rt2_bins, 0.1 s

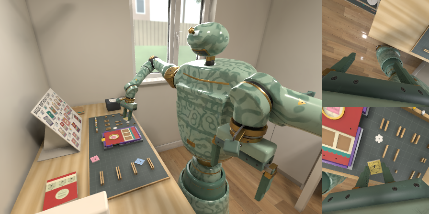R 301 -473 69, 18 -7 -98, 37 -92 14, 33. L 336 319 250, -1 0 -100, -1 -100 0, 110. Base. Camera 651 453 555, -52 -76 -39, -83 56 1

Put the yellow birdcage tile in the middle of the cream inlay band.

0 134 143 128 126 131 141 184 128 128 128 128 128 128 0 128 128 128
